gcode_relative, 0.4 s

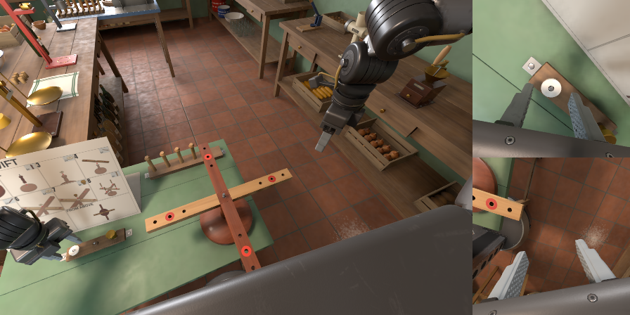R 399 -357 312, 0 0 -100, 61 -79 0, 65. L 402 445 51, 0 0 -100, 58 -81 0, 49. Base. Camera 121 -21 705, 58 -17 -80, -28 -96 0

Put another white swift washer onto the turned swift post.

T2 G91 G1 X0.2 Y0.5 Z-17.9
